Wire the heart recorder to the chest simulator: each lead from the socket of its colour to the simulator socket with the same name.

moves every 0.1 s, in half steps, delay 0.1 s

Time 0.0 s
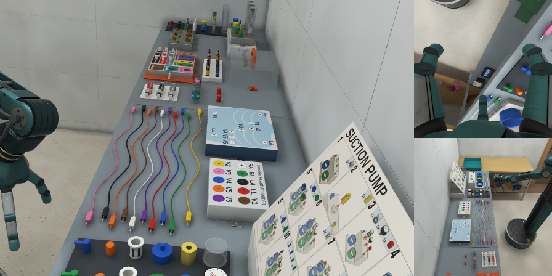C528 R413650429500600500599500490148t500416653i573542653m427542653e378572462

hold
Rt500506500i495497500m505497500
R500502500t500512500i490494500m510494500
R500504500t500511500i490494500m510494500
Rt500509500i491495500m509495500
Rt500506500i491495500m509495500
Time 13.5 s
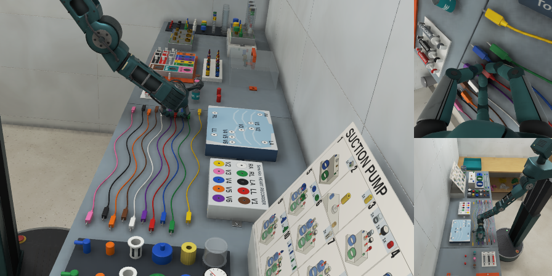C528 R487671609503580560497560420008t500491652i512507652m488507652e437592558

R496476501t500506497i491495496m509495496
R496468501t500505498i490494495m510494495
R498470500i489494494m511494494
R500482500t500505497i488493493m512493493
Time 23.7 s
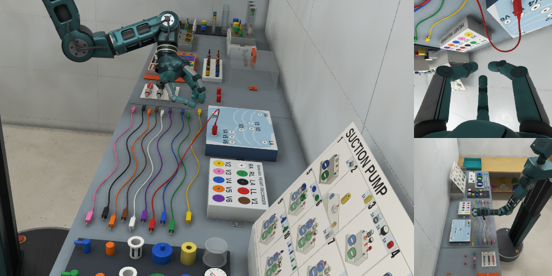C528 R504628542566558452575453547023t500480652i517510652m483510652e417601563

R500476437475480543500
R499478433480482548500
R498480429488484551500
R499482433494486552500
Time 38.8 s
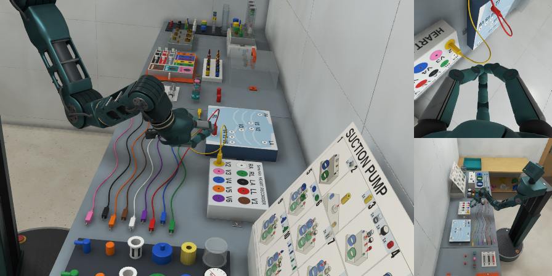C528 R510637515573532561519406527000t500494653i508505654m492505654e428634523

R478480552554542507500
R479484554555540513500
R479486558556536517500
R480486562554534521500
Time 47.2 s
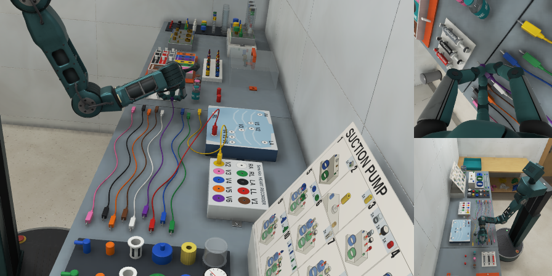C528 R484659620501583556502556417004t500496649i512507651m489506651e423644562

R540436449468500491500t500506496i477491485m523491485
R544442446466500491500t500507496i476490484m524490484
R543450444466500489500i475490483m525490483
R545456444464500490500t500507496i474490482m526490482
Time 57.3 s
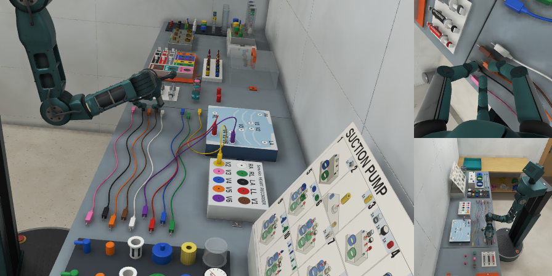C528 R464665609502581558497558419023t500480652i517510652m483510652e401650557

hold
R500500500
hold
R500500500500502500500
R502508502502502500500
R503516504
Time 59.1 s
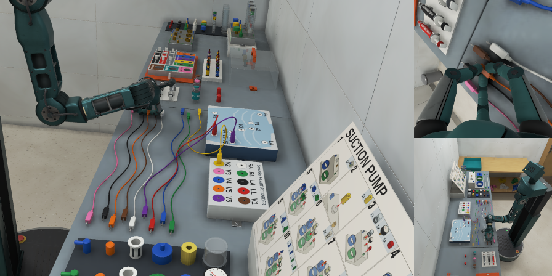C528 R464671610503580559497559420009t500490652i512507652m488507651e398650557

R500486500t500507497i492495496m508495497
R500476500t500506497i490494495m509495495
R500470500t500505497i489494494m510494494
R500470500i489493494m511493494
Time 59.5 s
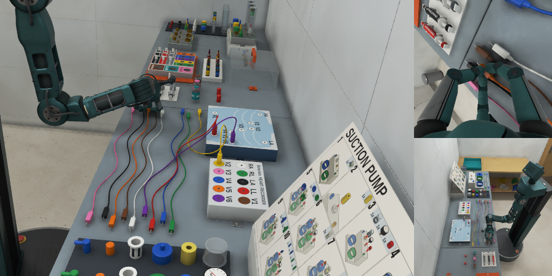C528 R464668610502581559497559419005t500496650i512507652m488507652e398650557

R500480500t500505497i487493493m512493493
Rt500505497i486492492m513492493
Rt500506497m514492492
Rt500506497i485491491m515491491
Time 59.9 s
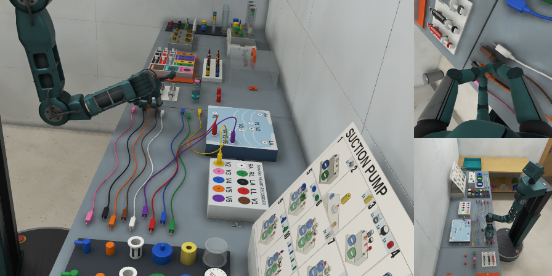C528 R464665610502581559497559419004t500497649i511507652m488507651e400650557

R502498500t500507496i483491490m516491490
R507490495498500498500i482490489m517490489
R516480489492500499500t500508495i481490488m519489488
R527474481484498499500i481489487
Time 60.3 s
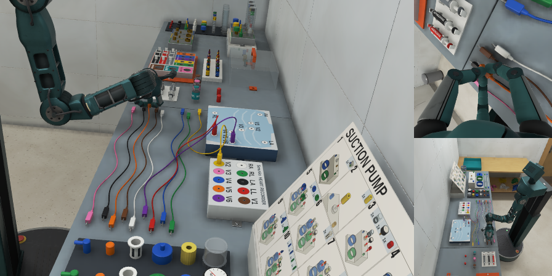C528 R465663609503582558497558418003t500498649i511506652m488507651e401650557

R537472478477496498500t500508495i480489487m521488487
R548472470469494497500t500509495i478488486m521488486
R559472464465494496500t500509494i477488484m522488484
R564472461463494496500t500509494i476487483m523487483
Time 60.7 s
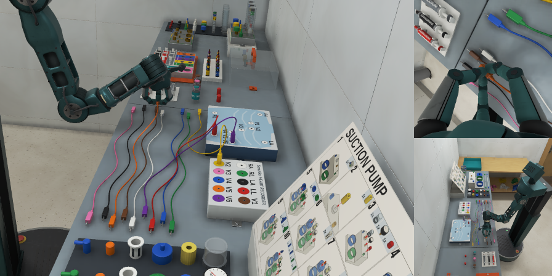C528 R473658603503591541501541409002t500499648i511506652m488507651e413647558

R568474458463496496500t500510494i475487482m524487483
R573476451466504489500i475486481m525486482
R580478446471512485500i474486481m525487482
R580480444473516482500i474487481m525487482
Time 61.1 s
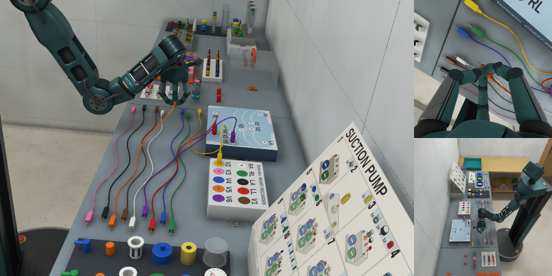C528 R489653593508598517502517401001t500500648i511506652m489507651e431640560

R576482447471518483500i474487481m525487482
R569486454469514483500t500509494i474487481m525487482
R563490461465506485500i474487481m526487482
R553494467462504490500i474487481m526487481
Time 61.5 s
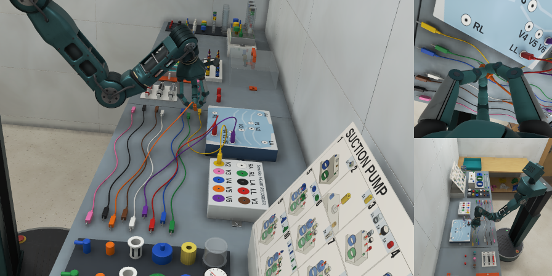C528 R505649581520598494492496400001t500500648i511506652m489507651e440634561

R548496472462504492500i474487481m526487481
R542498475461504496500i474487481m526487481
R539498477462504502500i474487481m526487482
R537500478465504510500i474487481m526488482
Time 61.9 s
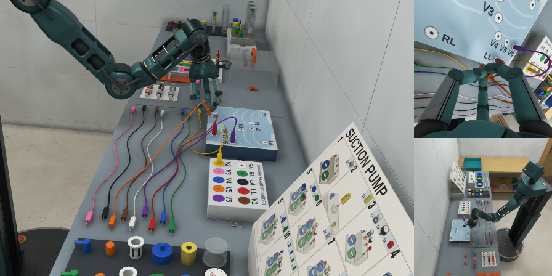C528 R515648574523591466489468406001t500500648i511506652m489507651e446629566

R535500478466500516500t500508495i473488481m526488482
R535502478471492519500i473488481m526488481
R535502478477486522500i473488481m526488481
R533504476483478519500i473488481m527488481
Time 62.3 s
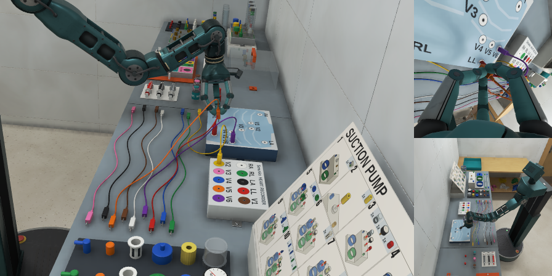C528 R523649569513583446497446416001t500500648i511506652m489507651e454619571

R531506477486472514500i473488481m527488481
R530510475487476508500i473488480m527488481
R532512474486486502500i473488480m527488481
R527516477490494500500i473488480m527488481
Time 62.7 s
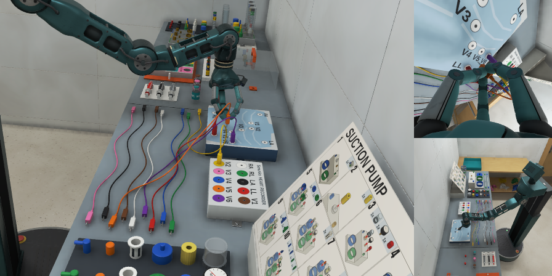C528 R530650563515578440515438423001t500500648i511506651m489507651e461610571

R517518483494498499500i473488480m527488481
R509514490i473489480m527489480
Ri473489480m527489480
Rt500507495i473489480m527489480
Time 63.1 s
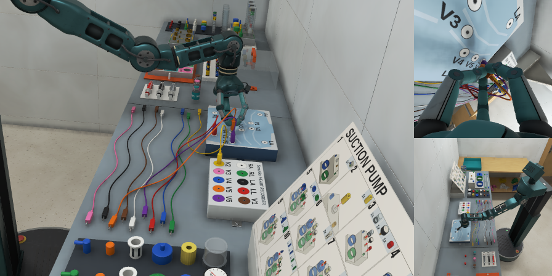C528 R533653560516576437517435426001t500500648i511506651m489507651e463607571

Ri472489481m527489481
Ri472489481m527489481
Rt500507496i472489480m527489481
Ri472489480m528489480
R500504500i472489480m528489480
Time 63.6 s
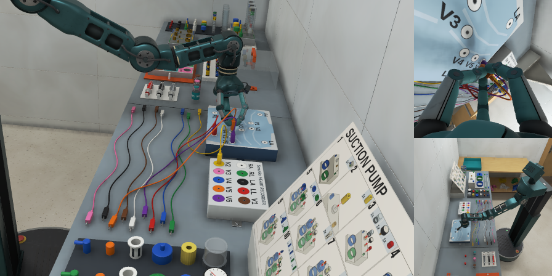C528 R533653560516576437517435426001t500499648i511506651m489507651e463607571

R500506502i472489480m528489480
R502508502502498500500i472489480m528489480
R502508502i472489480m528489481
R500508500i472489480m528489481
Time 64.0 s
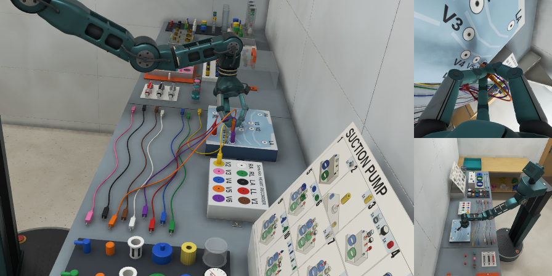C528 R533654560517576437517435426001t500499648i511506651m489507651e462608571

R500508500t500506496i472489479m528489480
R500508500t500506497i472489480m528489480
R500508500i471489480m528489480
R500508500i471489480m528489480
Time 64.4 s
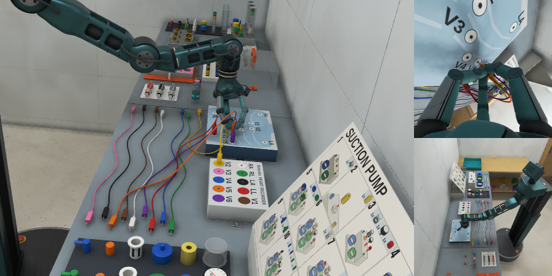C528 R533656560517576437517435426001t500499648i511506651m489507651e462608571

R500508500i471489479m528489480
R500506500i471489479m528489480
Rt500505497i471489479m528489480
Ri471489479m528489480
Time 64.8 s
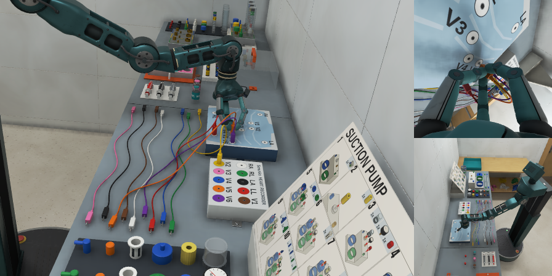C528 R533657560517576437517435426001t500500648i511506651m489507651e462608571

Ri471489479m529489480
R500504500i471489479m529489480
R502508498i471490479m528490480
R502514498i471490479m528490480
R502516498t500504498i471489479m529490480
R502516498t500511492i476486482m524486483
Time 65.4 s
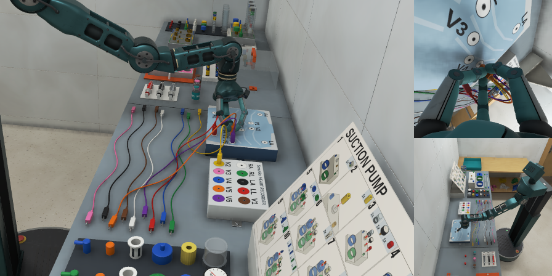C528 R533658560517576437517435426001t500500648i511506651m489507651e462608571

R501518496
R501522496
R501522496
R501522496
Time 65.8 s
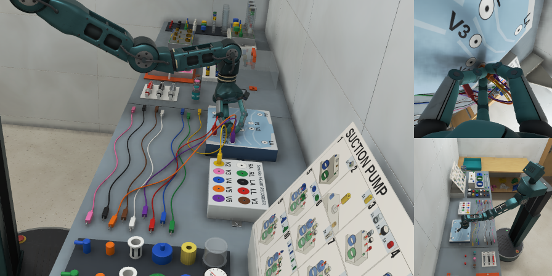C528 R533660560517576437517435426001t500500647i511506651m488507651e462608571

hold
hold
R501516496
R502510498t500509495i476486483
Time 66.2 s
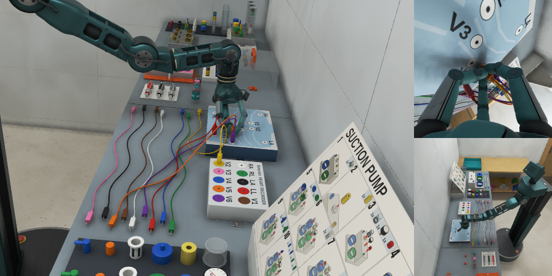C528 R533660560517576437516435426001t500501646i511506651m488507651e462608571

R500504500500500502500t500503498i482490489m518490489
R500500500t500490503i495497497m506497497
R500500500t500482505i504502501m496502501
Rt500481506i506503501m495503501
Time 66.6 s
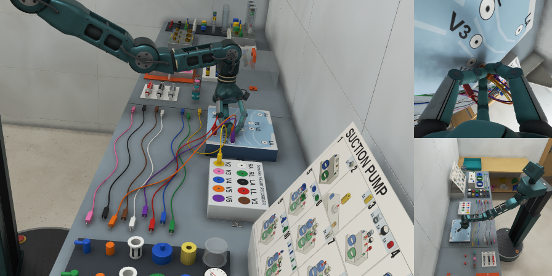C528 R533659560517576437517435426002t500499647i511506652m488507651e462608571

R500500500t500489503i505503501
R500498500m497502501
R499498504t500494502i501500500m498501501
R498496511t500493503m498501501
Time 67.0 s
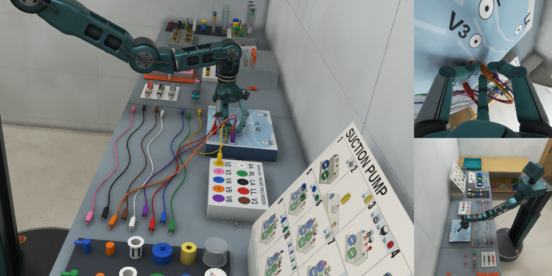C528 R533659560517576437517435426019t500485651i517510653m484509652e462608571

R495490519502500502500t500493502m498501500
R492482526508502501500t500493502m500500499
R487480531516502501500
R481480534523504502500t500501500
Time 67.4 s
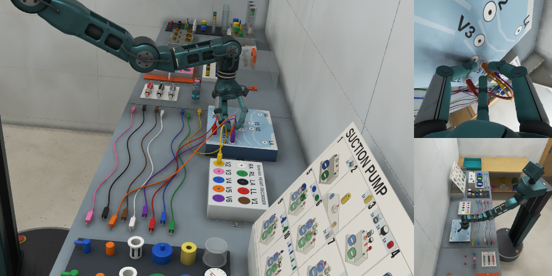C528 R532657564516578439517437424025t500478653i517510653m482510653e462608572

R476482536529506503500t500503499
R472484541535506504500t500504499
R470490541537506504500
R470492539539506504500
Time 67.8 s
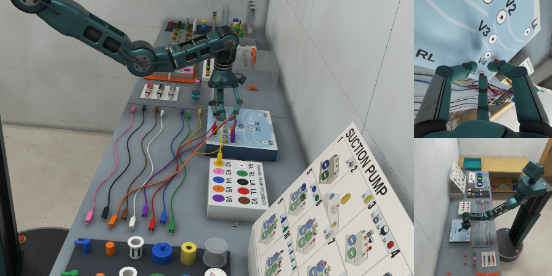C528 R527653573512589456515455412023t500480653i517510653m483510652e460612570

R468498538539506506500
R470498537537506506500
R469502535537508506500
R468504538539508504500
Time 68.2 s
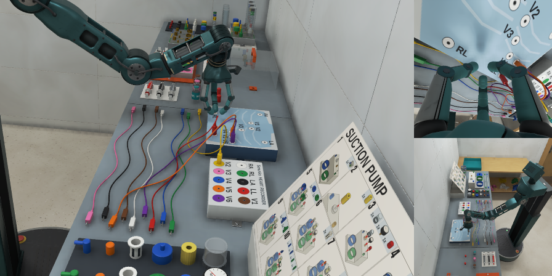C528 R520653582508598482512481403022t500481652i517510653m483510652e457617566

R467506536539506504500
R467506536537506504500
R469508535537506506500
R469512535539506506500
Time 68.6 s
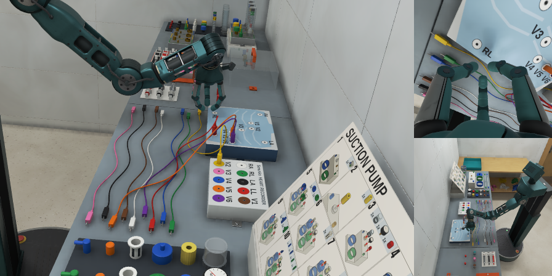C528 R513653591505599510507510401022t500481652i517510653m483510652e451624562

R467516536539506504500
R467520536537506504500
R467524536537506504500
R469528535537506504500
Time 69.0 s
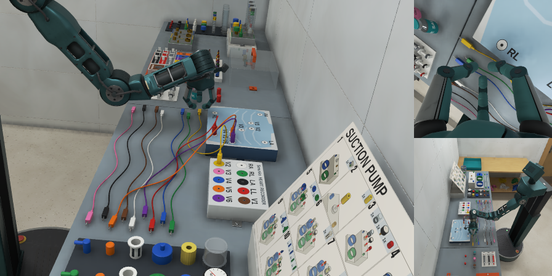C528 R506656599503593537502537407022t500481652i517510653m483510652e443632559

R473532531531506505500
R476532526525504502500
R483532519514502502500
R488530514
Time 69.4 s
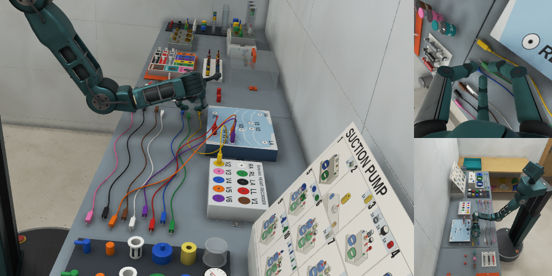C528 R500662607503582557498557418022t500481652i517510653m483510652e434638557

R495518509
R498506502
hold
hold
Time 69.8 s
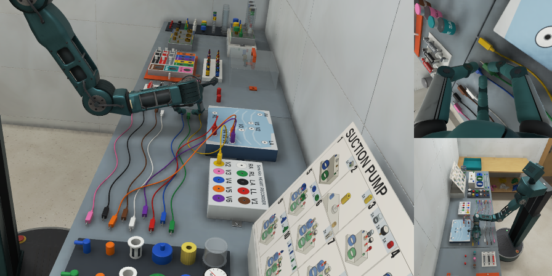C528 R499666609502581559497559419022t500481652i517510653m483510652e432639558

R500510500
R498518500
R498522500498498500500
R500520500t500503500i497499500m502499500
